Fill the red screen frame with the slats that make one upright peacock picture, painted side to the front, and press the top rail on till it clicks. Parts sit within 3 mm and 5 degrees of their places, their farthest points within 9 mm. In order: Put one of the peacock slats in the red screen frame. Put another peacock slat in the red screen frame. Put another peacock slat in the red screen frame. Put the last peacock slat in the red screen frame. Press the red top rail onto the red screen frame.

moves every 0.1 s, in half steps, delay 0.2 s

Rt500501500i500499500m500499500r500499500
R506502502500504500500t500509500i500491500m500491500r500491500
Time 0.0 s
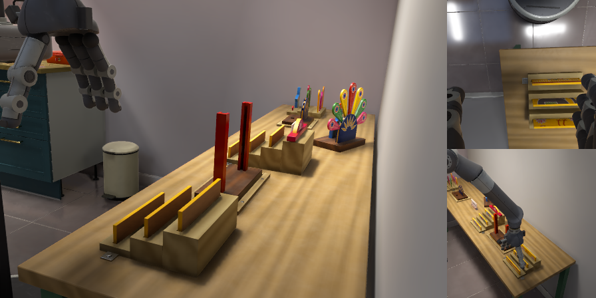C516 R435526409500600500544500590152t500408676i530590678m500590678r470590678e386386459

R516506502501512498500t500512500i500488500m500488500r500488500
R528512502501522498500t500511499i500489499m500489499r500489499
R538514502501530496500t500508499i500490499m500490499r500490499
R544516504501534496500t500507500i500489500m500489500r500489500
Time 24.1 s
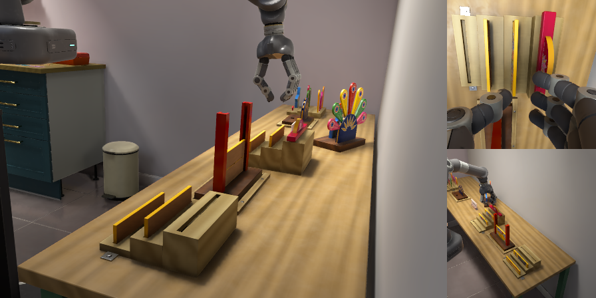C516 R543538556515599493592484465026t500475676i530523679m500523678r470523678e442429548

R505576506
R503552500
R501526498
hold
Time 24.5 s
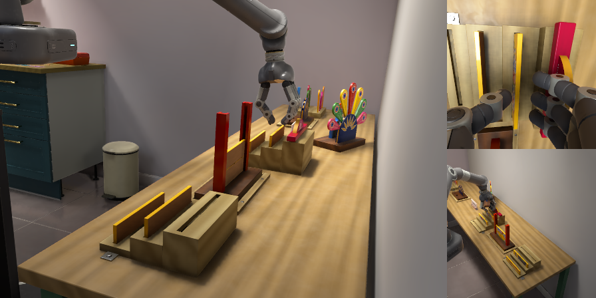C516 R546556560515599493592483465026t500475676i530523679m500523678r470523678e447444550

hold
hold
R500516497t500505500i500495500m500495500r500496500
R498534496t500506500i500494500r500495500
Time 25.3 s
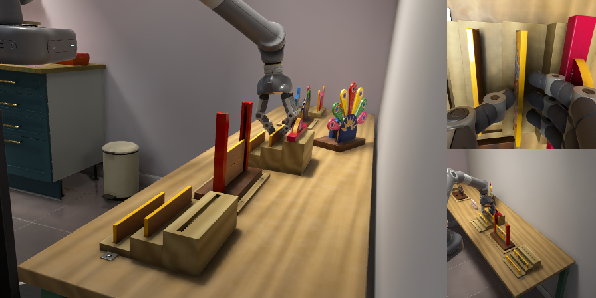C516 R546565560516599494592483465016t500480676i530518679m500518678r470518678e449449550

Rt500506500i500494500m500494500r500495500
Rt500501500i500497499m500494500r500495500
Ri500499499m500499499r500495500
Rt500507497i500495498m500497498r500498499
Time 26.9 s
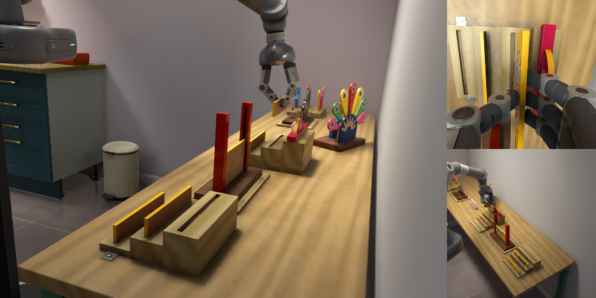C516 R546538559516598494592483465002t500486676i530511678m500511678r470511678e444435550

R459438429
R453462415502500501500
R451482411503500502500
R447496409503500502500
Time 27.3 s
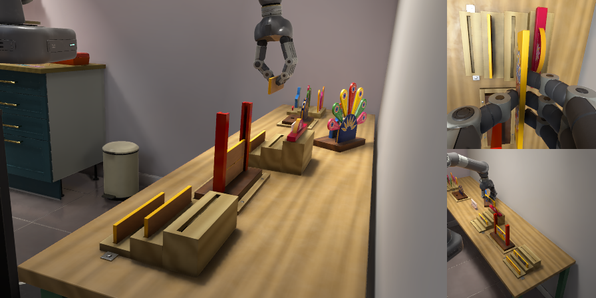C516 R539522547517598495592483465002t500486676i530511678m500511678r470511678e437418545

R447500406503500502500e478452462
R447500406503500502500
R448498407
R448498407502500501500
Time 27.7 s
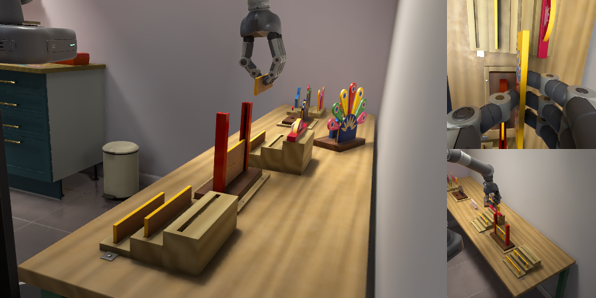C516 R527521526516599499592485465002t500486676i530511678m500511678r470511678e431404536

R447500409503500502500
R449502410503500502500
R454504416503500502500
R467512440
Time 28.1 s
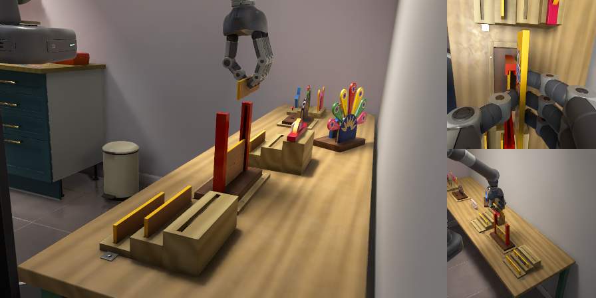C516 R515521505515599501592486464002t500486676i530511678m500511678r470511678e427395524

R481520464
R492514487
R498504496
hold
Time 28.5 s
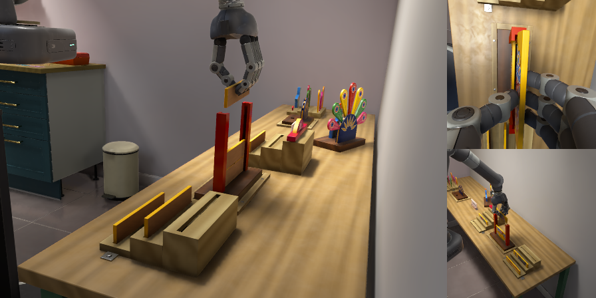C516 R509524494515599503592487464002t500486676i530511678m500511678r470511678e426392516

hold
R499516502501502498500
R497530500501504496500
R497528498498502496500
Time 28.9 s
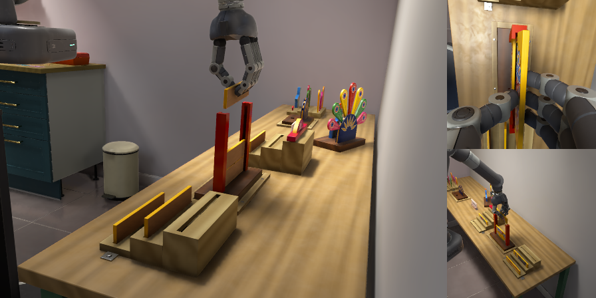C516 R509524494515599502592487464002t500486676i530511678m500511678r470511678e426392516

R500518497496500499500
R498518499493500503500
R499524502492500504500
R500536503493500503500
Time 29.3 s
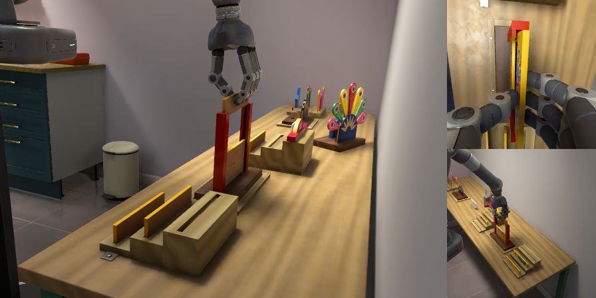C516 R508530493516599500592485463002t500486676i530511678m500511678r470511678e429394517

R502548504494500501500
R502562504e533536516
R502570501
R500560500
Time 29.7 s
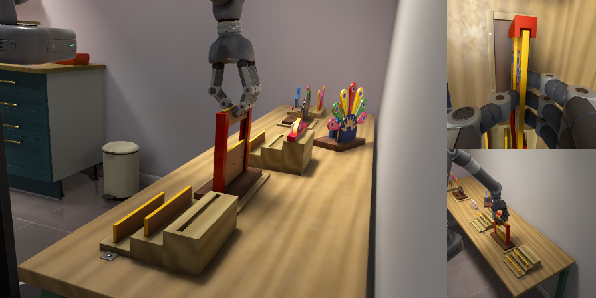C516 R508539494514599495592485464002t500486676i530511678m500511678r470512678e433399521

R500544500
R500528500
R500516500
R500508500
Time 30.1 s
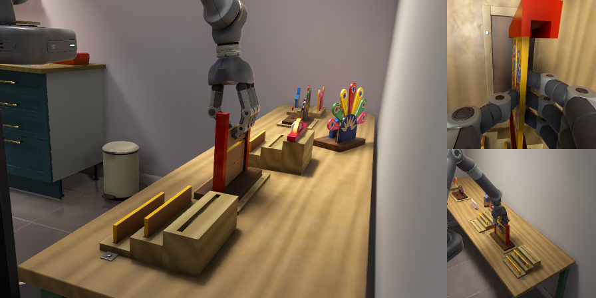C516 R508552494514599495592485464002t500486676i530511678m500511678r470511678e441406521

hold
hold
Rt500512495i500493498m500494498r500494498
R498502499t500499500i500499500m500499500r500499500
Rt500498500i500501500m500501500r500501500
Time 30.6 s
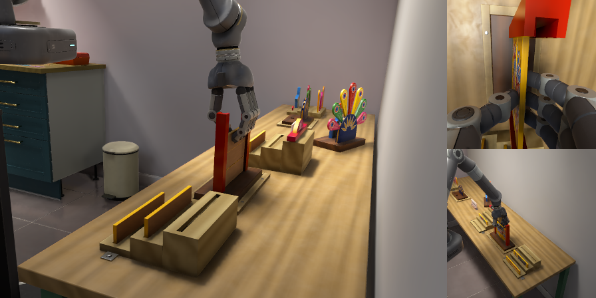C516 R509553494515599495592485464002t500486676i530511678m500511678r470512678e442407521

Rt500497500i500503500m500503500r500503500
R500500500t500497500i500504500m500504500r500504500
R500494500t500493500i500510500m500508500r500508500
R500478500t500492500i500510500m500509500r500509500
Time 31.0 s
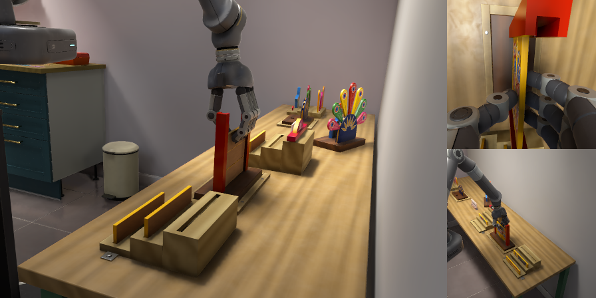C516 R508553494514599495592485464008t500483676i530513679m500513678r470514678e442407521

R500460500i500507499
R499436502
R497416498498500499500
R491408489497498498500
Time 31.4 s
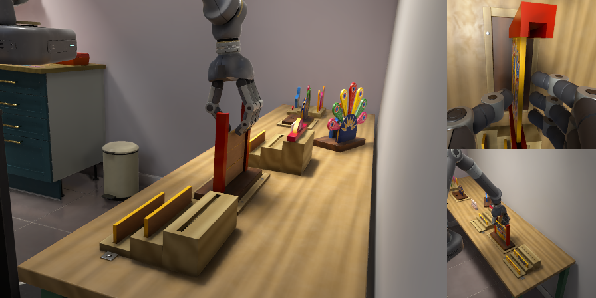C516 R508547494515599495592485464023t500476676i530522678m500522678r470522678e439404521

R480414473
R461446448498500499500
R447478426
R440496416e481476457
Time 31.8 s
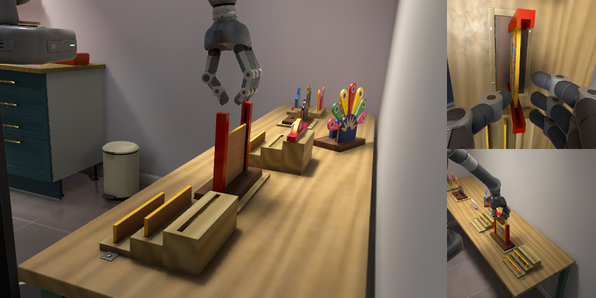C516 R505528490517598494592482465025t500475676i530523678m500523678r470523678e427394520

R438500414
R439500417
R439500417499500502500
R440502416
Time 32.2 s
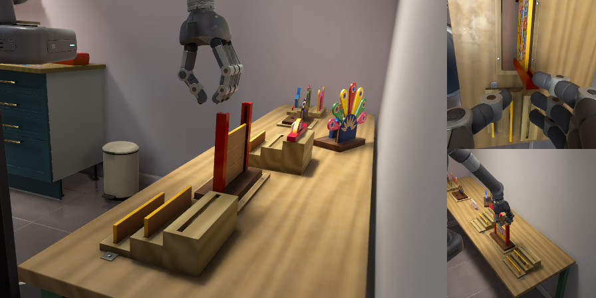C516 R492526471517598494592482465025t500475676i530523678m500523678r470523678e421387510

R440502416
R439508417
R439520420
R446536425
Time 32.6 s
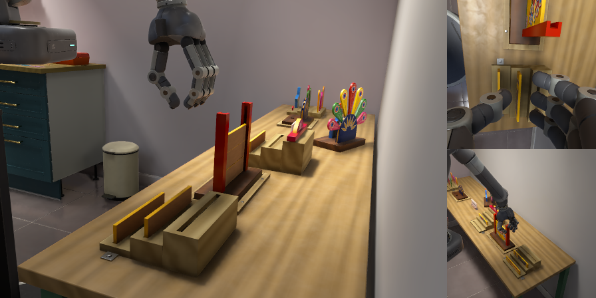C516 R478527452517598494592482465025t500475676i530523678m500523678r470523678e417383498

R450554432e538522453
R459572447e561536460
R471584462e566546451
R483590476e558550436
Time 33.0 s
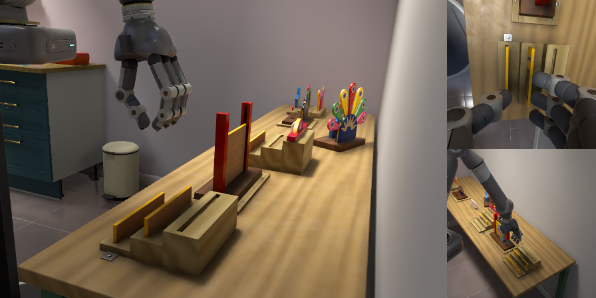C516 R466537436516598494592482465025t500475676i530523678m500523678r470523678e421385486

R490592486e542550420
R495580494
R500566500e518538430
R500558503e531542463
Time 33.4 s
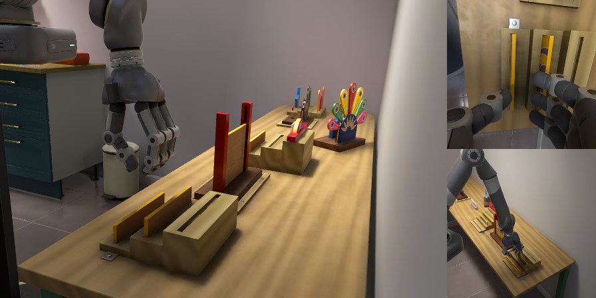C516 R462557431516599494592483465025t500475676i530523678m500523678r470523678e434396472

R502554501e543546491
R504544501
R503526500
hold
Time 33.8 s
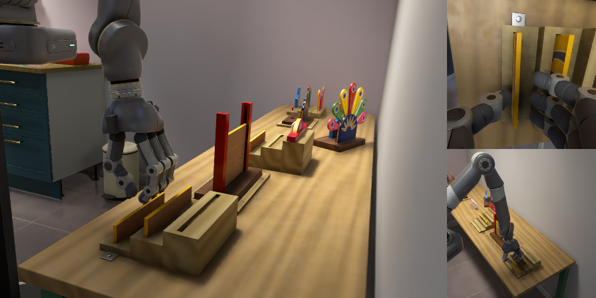C516 R462570432516599494592483465025t500475676i530523678m500523678r470523678e441406463

R500500500
hold
Rt500503500i500499500m500498500r500498500
R498512499t500506500i500495500m500494500r500495500
